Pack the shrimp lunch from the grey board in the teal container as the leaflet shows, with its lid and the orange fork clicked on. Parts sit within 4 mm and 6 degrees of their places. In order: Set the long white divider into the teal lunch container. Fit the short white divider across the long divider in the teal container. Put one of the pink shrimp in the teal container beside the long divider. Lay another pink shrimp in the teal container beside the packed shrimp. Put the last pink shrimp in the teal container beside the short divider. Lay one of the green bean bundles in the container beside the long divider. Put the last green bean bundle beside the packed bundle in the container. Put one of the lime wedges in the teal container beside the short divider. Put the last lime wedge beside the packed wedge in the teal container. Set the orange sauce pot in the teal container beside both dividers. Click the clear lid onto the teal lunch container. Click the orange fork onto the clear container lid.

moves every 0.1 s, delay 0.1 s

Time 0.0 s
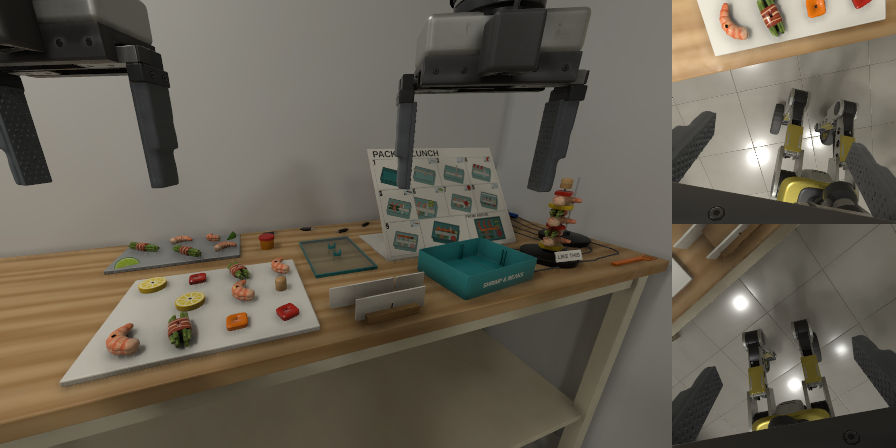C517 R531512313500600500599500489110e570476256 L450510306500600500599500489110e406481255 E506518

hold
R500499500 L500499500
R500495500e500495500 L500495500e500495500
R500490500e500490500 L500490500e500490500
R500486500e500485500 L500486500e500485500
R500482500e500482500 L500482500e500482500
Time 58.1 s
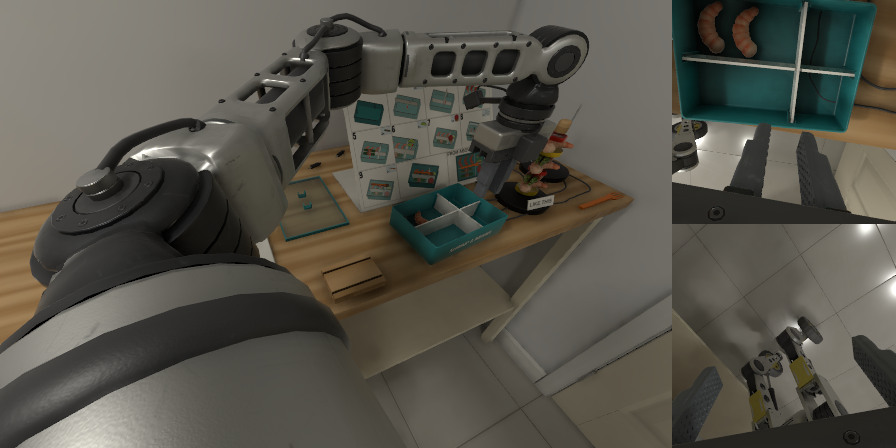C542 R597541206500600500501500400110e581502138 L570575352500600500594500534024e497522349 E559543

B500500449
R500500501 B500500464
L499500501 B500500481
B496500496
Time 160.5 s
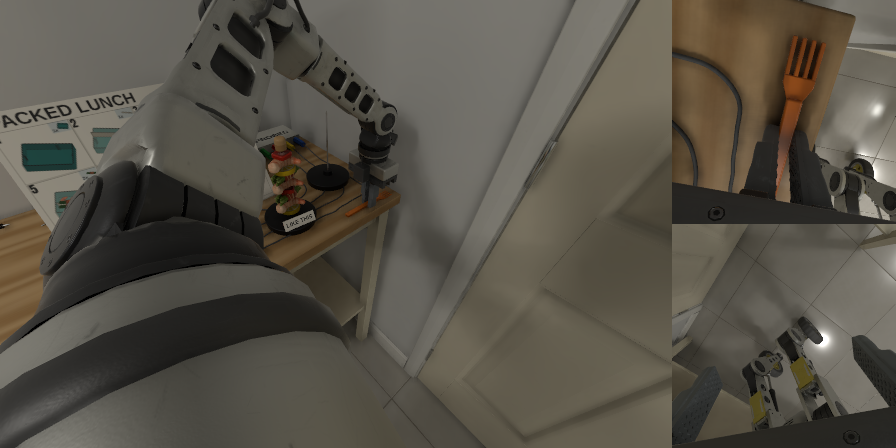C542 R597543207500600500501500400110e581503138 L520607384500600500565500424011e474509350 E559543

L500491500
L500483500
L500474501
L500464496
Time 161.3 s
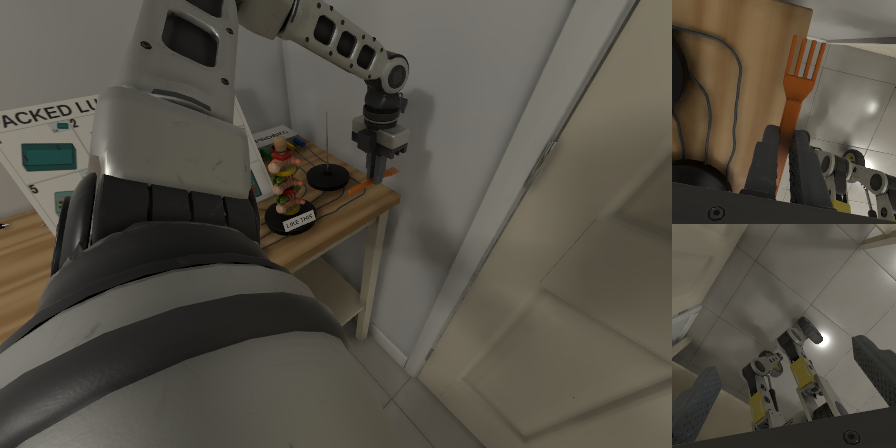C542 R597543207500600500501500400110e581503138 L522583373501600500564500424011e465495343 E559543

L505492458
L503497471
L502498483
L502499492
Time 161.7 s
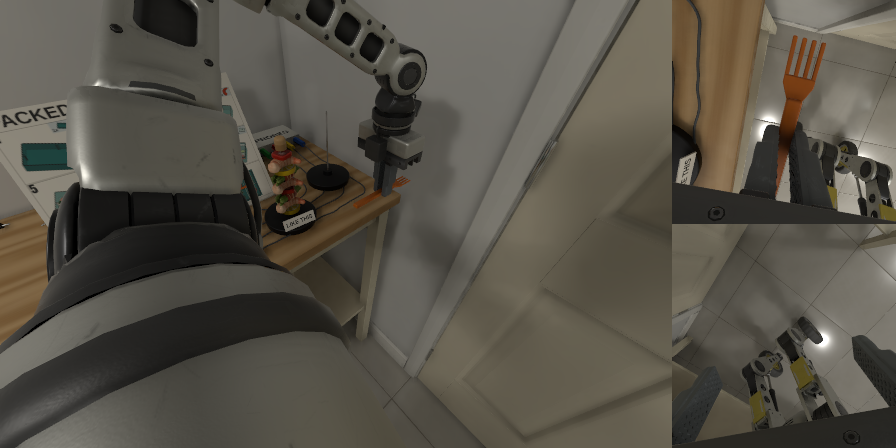C542 R597543207500600500501500400110e581503138 L523581360500600500565500424011e464490340 E559543

L501500497
hold
hold
hold
B496500500
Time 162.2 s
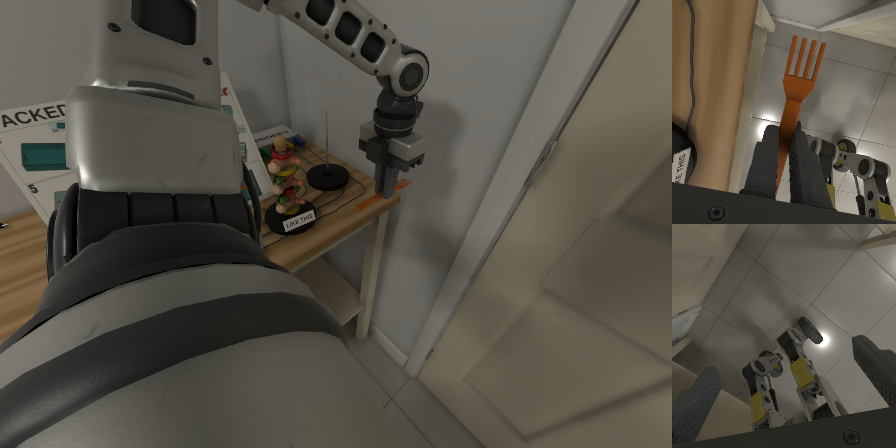C542 R597543207500600500501500400110e581503138 L524581359500600500565500424011e464490339 E559543

B487500500
B474500500
B462500500
B451500500
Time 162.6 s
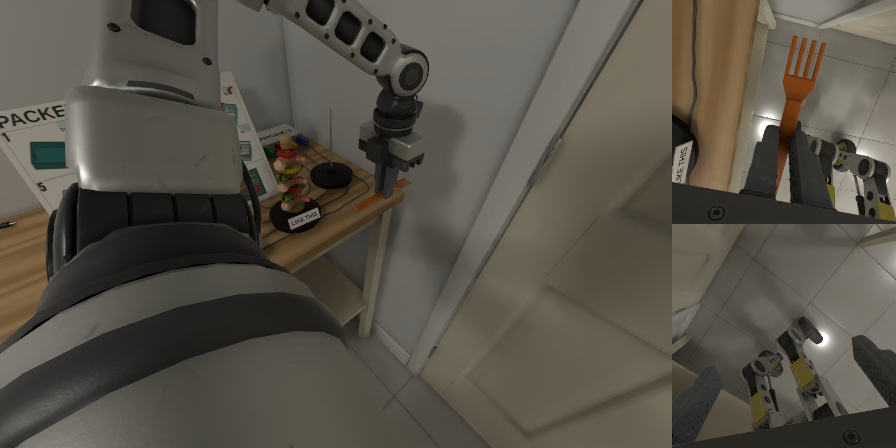C543 R597543207500600500501500400110e581503138 L523581359500600500565500424011e463490339 E559543

B443500499
B438500499
B437500500
B440500500
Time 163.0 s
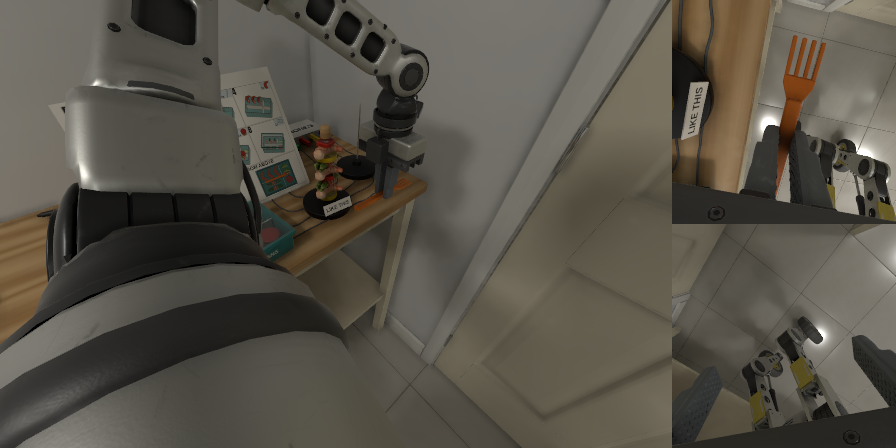C542 R597543207500600500501500400110e578503136 L524581359500600500565500424011e461490338 E559543

B445500499
B453500499
B463500500
B475500500
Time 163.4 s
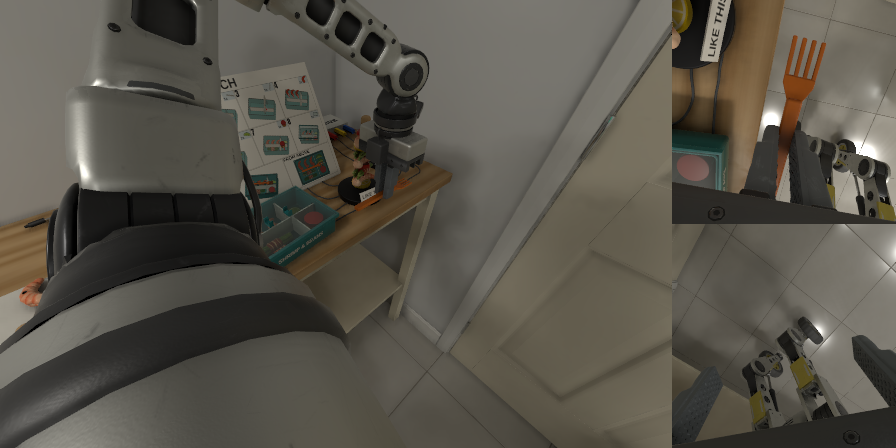C542 R598543207500600500501500400110e582503138 L524580359500600500564500424011e464490340 E559543

B489500500
hold
hold
L487502500500499500500 B499500500
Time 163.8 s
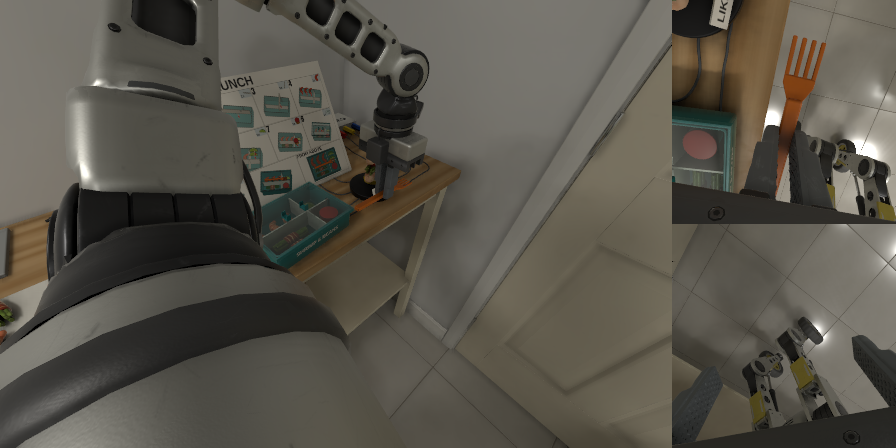C542 R597543207501600500501500400110e581503138 L524581359500600500564500424011e464490340 E559543

L469503500500498500500
L451505500500497500500e458501489
L440507500500497501500e455498482
L435508500500497501500e458494475
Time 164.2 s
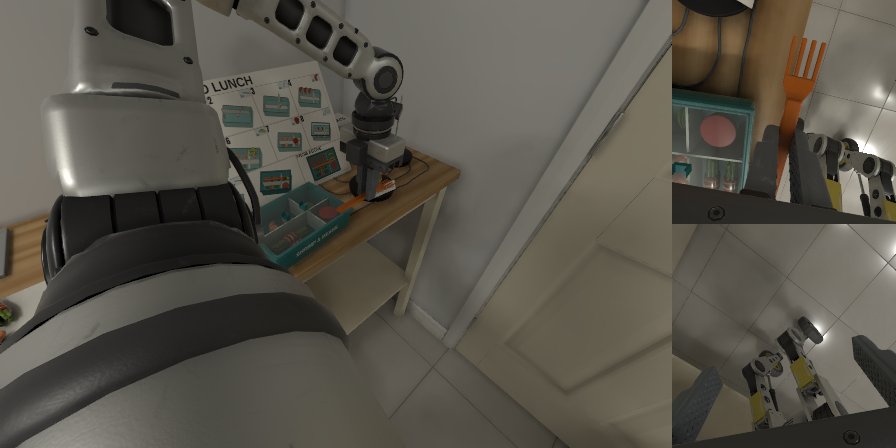C542 R597543207500600500501500400110e581503138 L512582359501600500567500425011e453491337 E559543

L435507500499496501500e465490472
L445506499499496501500
L458505500
L473503501500499501500
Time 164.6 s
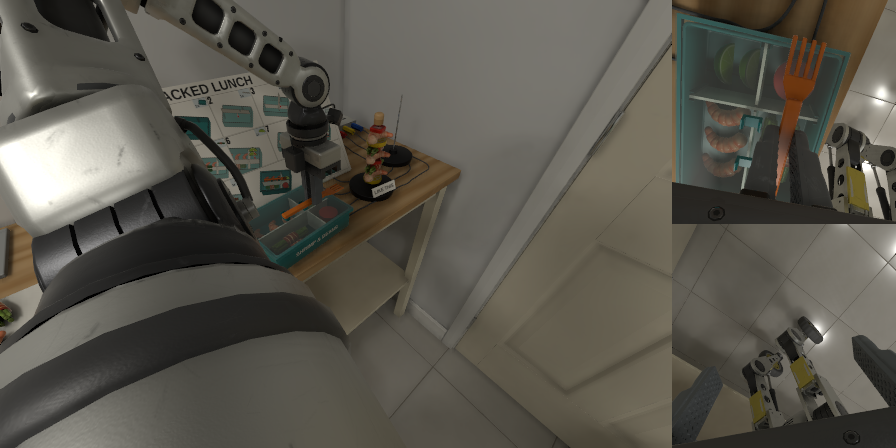C542 R598543207500600500501500400110e581503138 L486585359501600499570499429011e437488327 E559543

L485501500500499501500
L494500500
hold
hold
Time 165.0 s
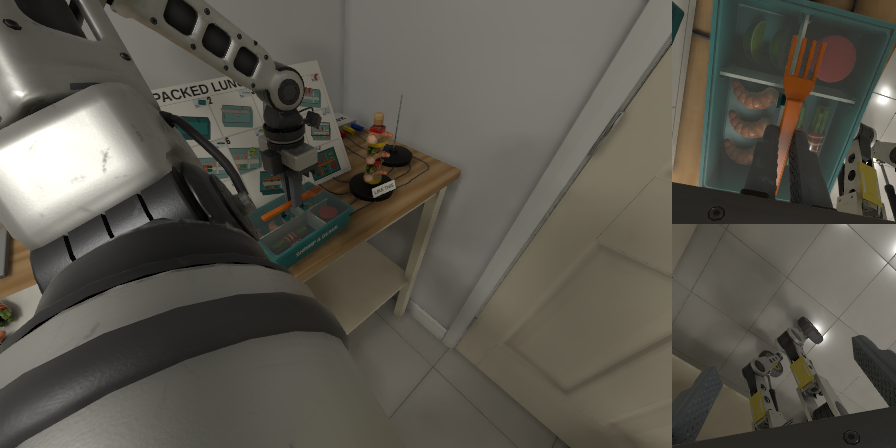C542 R597543207500600500501500400110e581503138 L478586359500600499571499430011e434487323 E559543

hold
L500501500
L499503500
L499505500
L500505500
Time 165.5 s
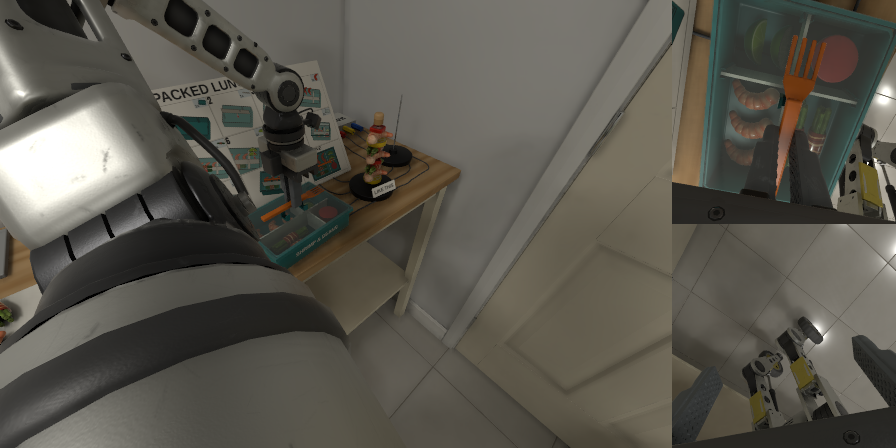C542 R597543207500600500501500400110e581503138 L478587359500600499571500430011e434487323 E559543

L500505500
L500505500500499501500
L500505500
L500504500500500500500
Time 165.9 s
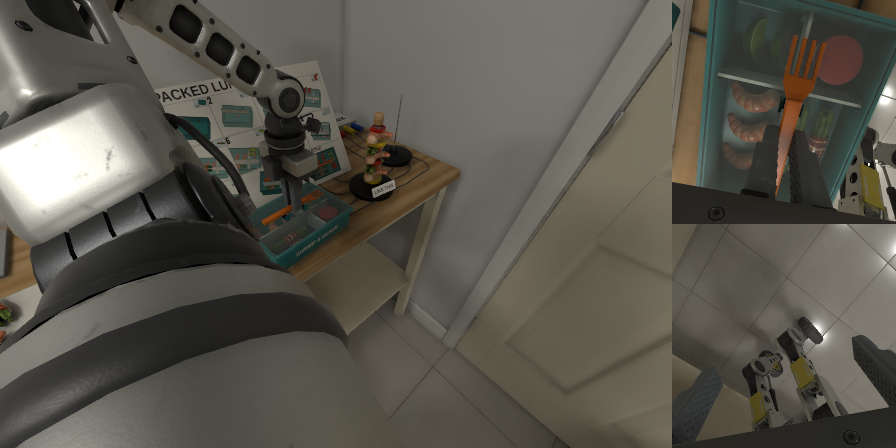C542 R597543207500600500501500400110e581503138 L478589359499600499572500430011e435488325 E559543

hold
L500502500
L500502500
L500504500
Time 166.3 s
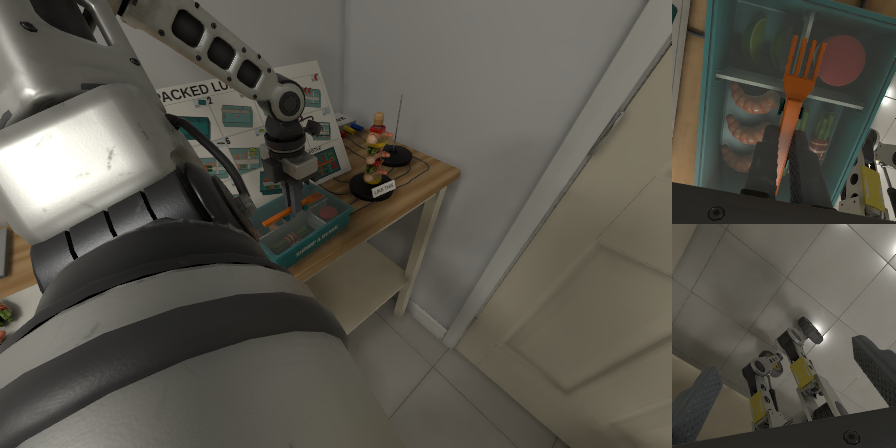C542 R597543207500600500501500400110e581503138 L478590359499600499571500430011e435488325 E559543

L500505500
L500505500
L499505500
L499507500
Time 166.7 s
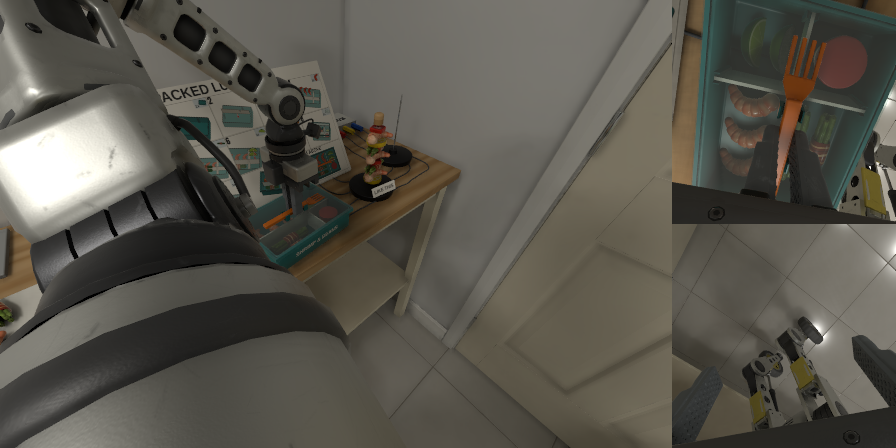C542 R597543207500600500501500400110e581503138 L478591360500600500571500430011e435489326 E559543

L499508499
L500500500
hold
hold
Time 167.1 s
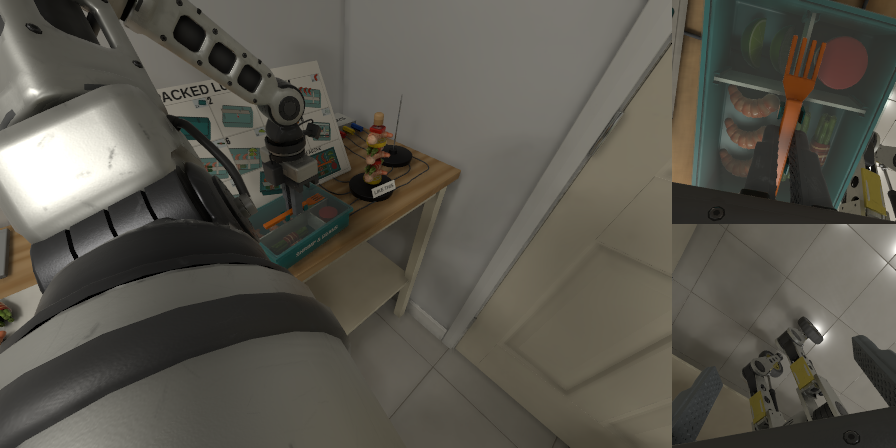C542 R597543207500600500501500400110e581503138 L478591359500600500571500430011e435489326 E559543

hold
hold
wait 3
L498498498501500499500
L497495497504500496500
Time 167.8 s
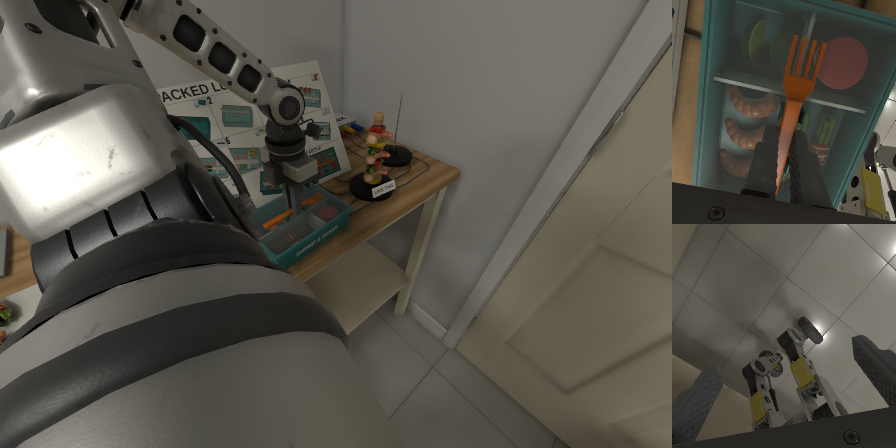C542 R597543207500600500501500400110e581503138 L478591360500600500571500430011e435489326 E559543

L497492497506500495500
L497492496506500494500
L497493497505500494500
L497493497505500495500
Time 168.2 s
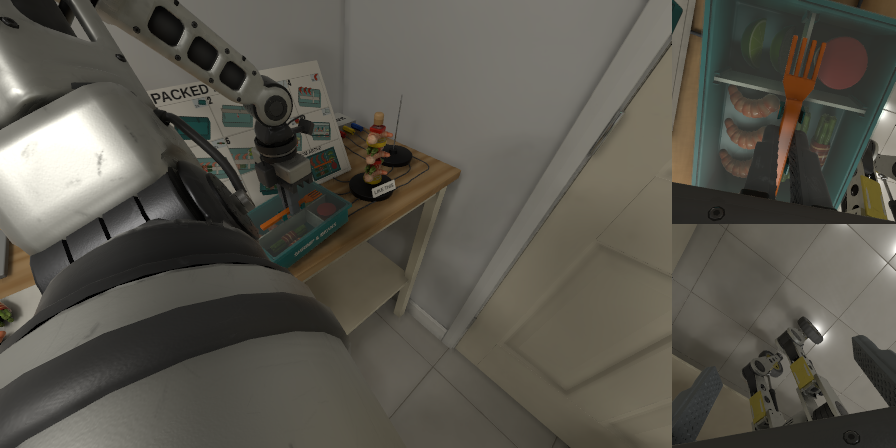C542 R597543207500600500501500400110e581503138 L476589358508599507571500430011e431485318 E559543

L498495498504500497500
L499497499
L500499500499500500500
L501501501498500501500
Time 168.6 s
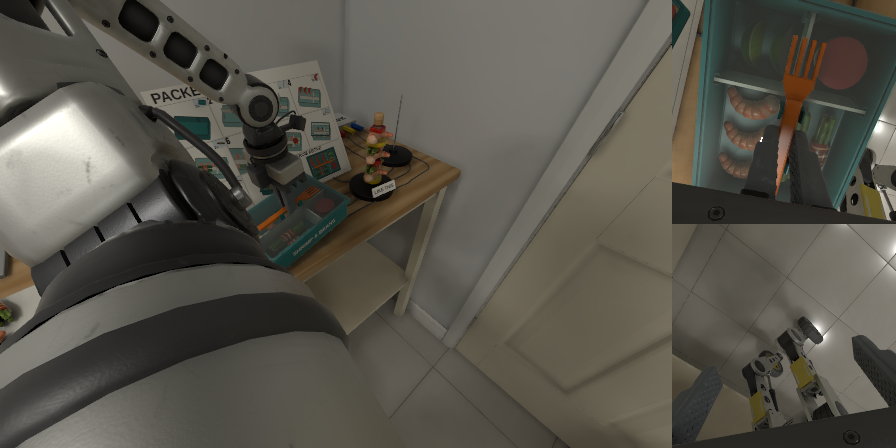C542 R597543207500600500501500400110e581503138 L476588357511599512571500430011e430484316 E559543

L503503502497500503500
L503505503496500505500
L503504503495500505500
L503504503496500504500
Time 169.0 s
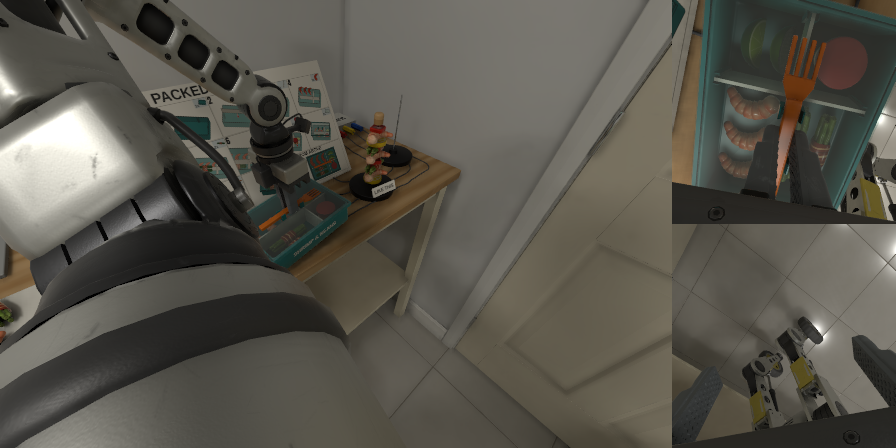C542 R597543207500600500501500400110e581503138 L476589358507600507571500430011e432486320 E559543

L503503502497500503500
L502502501497500503500
L501501501
L500500501
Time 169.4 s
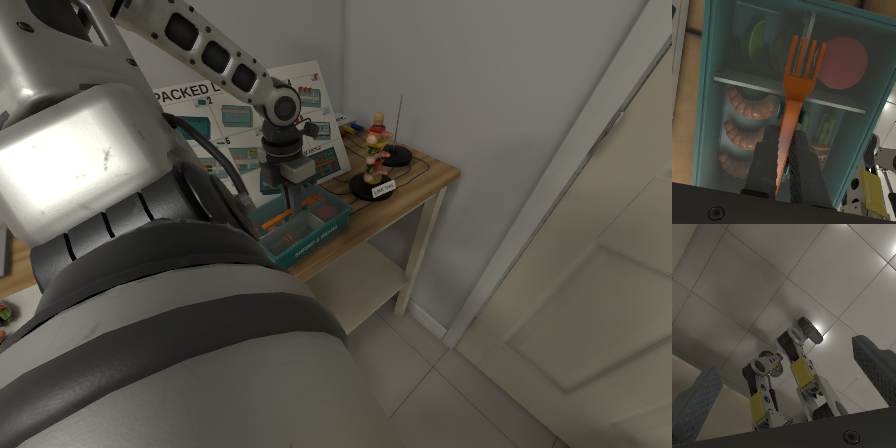C542 R597543207500600500501500400110e581503138 L478591359501600501571500430011e434489325 E559543

L500500500500500500500
L501500500
L501501500499500501500
hold
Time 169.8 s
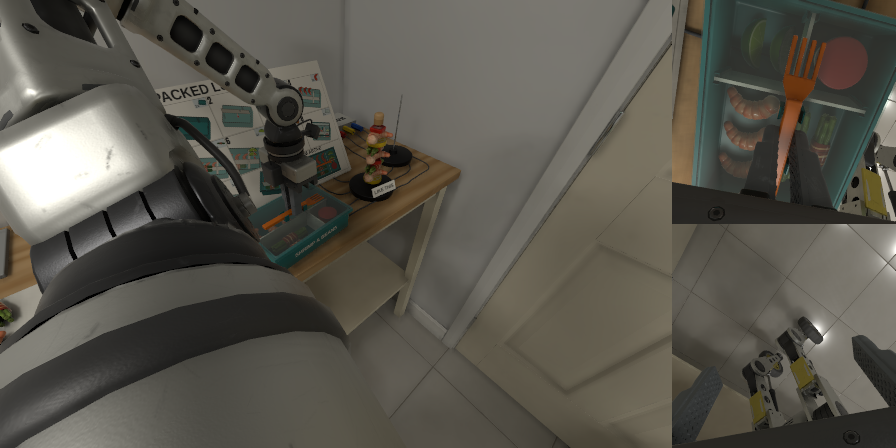C542 R597543207500600500501500400110e581503138 L478591359500600500571500430011e435489326 E559543

hold
L501502501
L501502501499500501500
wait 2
L500500501500500500500
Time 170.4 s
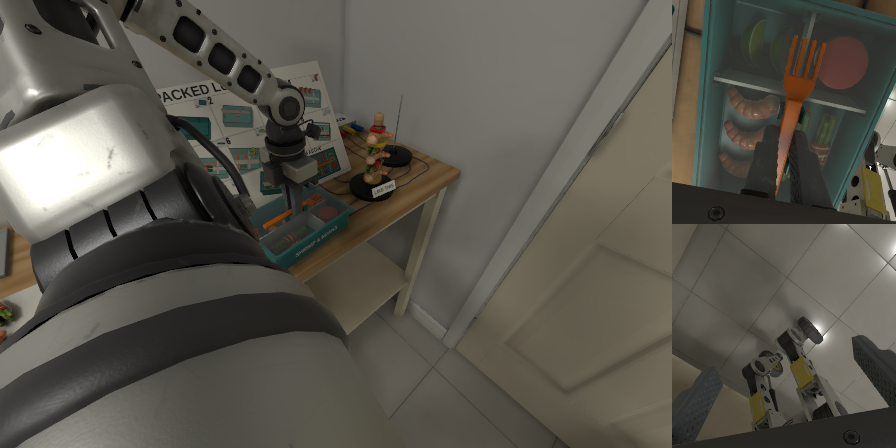C542 R597543207500600500501500400110e581503138 L478591359499600500572500430011e435489326 E559543

hold
L500500500
hold
L500500500500500500540
L500500500500500500540
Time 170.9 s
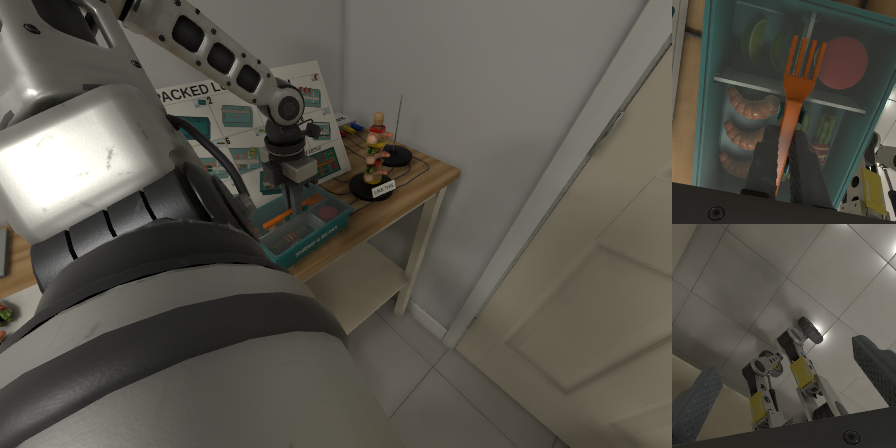C542 R597543207500600500501500400110e581503138 L478591359500600500572500430013e435489326 E559543

L500501500499500501540
L500501500499500501524
L500500500500500500500
hold
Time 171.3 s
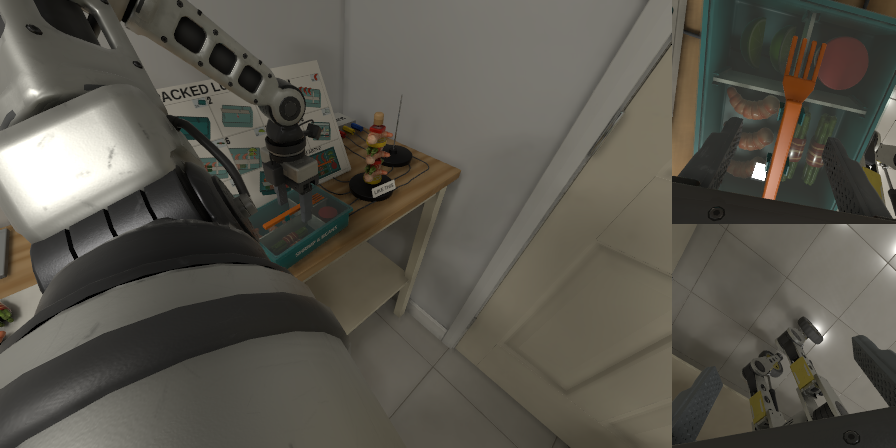C542 R597543207500600500501500400110e581503138 L478592359499600499572500430068e435490326 E559543

hold
L500498499
L499495499499500501500
L499490499
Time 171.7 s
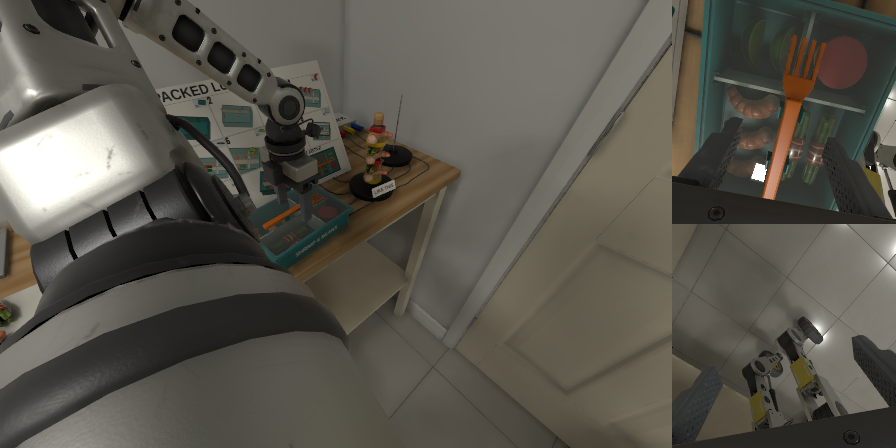C542 R597543207500600500501500400110e581503138 L478591359499600499572500430068e435489326 E559543

L500485500
L501468498
L501449495e483490473
L500445489e474501473
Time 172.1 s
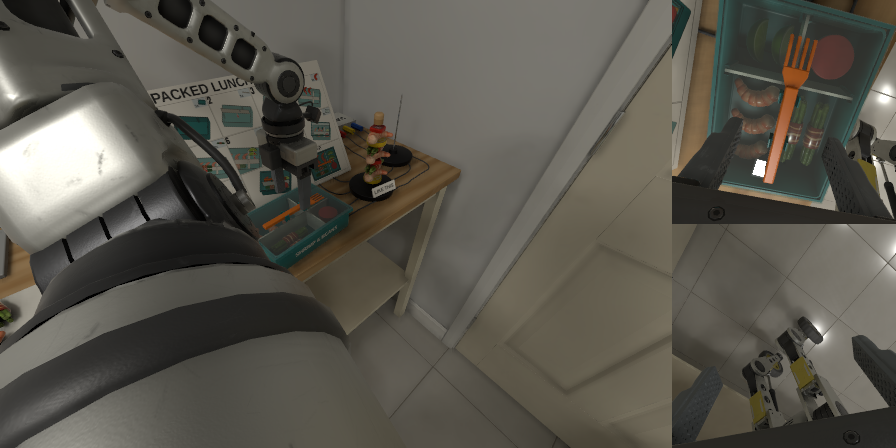C542 R597543207500600500501500400110e581503138 L478580359499600499572500430068e433486322 E559543

L499453486e471513480
L499469489e479514489
L499483493e489510495
L500493497e495505499
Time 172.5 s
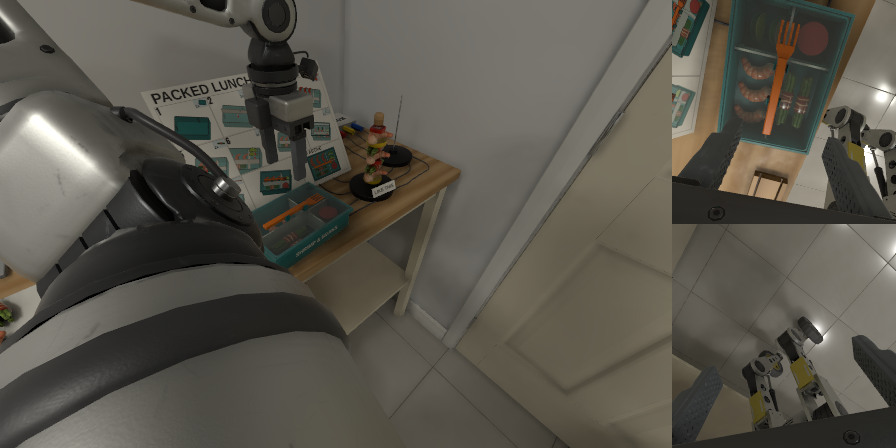C542 R597543207500600500501500400110e581503138 L477562354499600499571500430068e422490312 E559543

hold
hold
hold
hold
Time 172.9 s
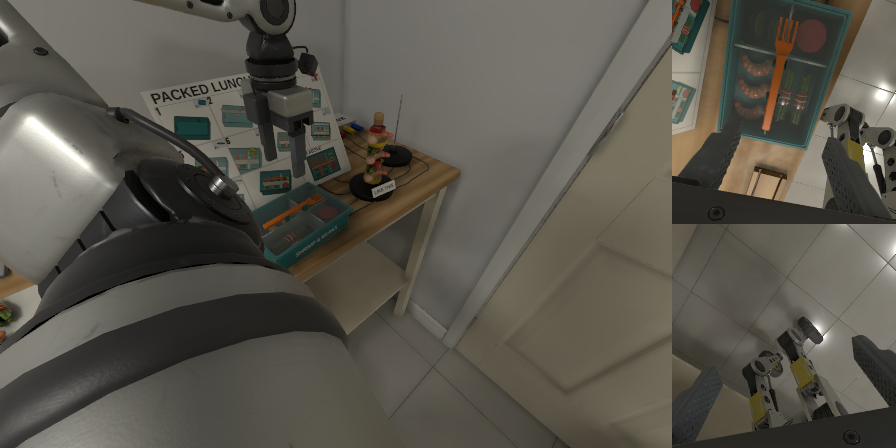C542 R597543207500600500501500400110e581503138 L477562353499600499571500430068e422490312 E559543

hold
hold
hold
hold
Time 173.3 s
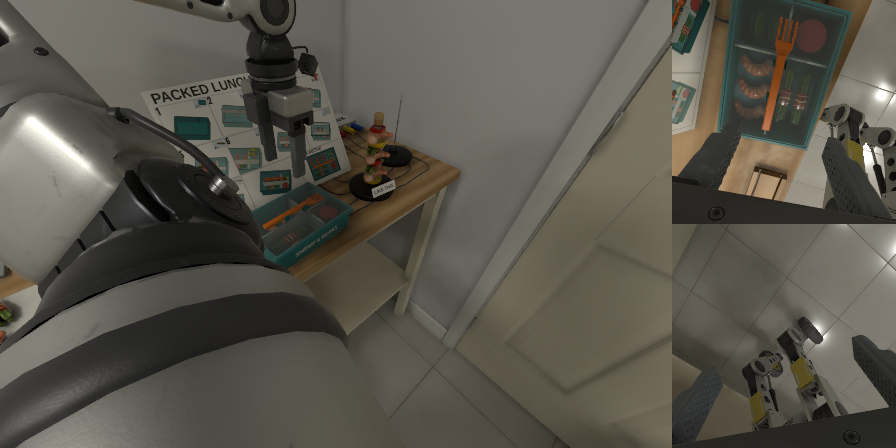C542 R597543207500600500501500400110e581503138 L477562353499600499571500430068e422490312 E559543

hold
hold
hold
hold
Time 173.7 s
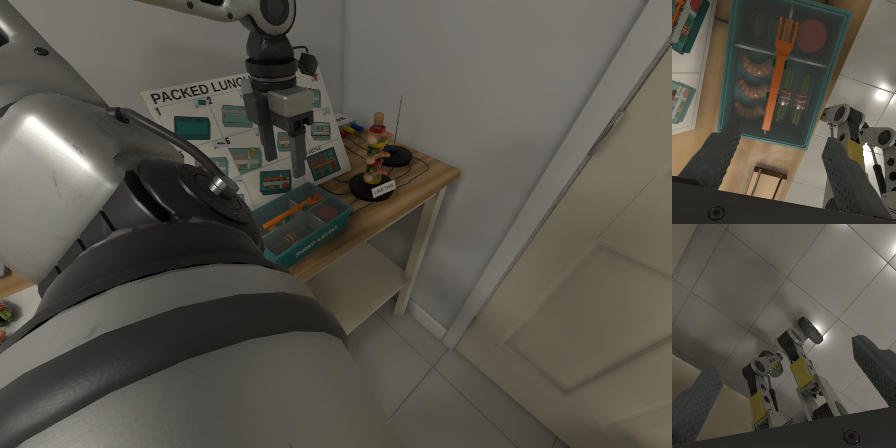C542 R597543207500600500501500400110e581503138 L477562353499600499571500430068e422490312 E559543

done
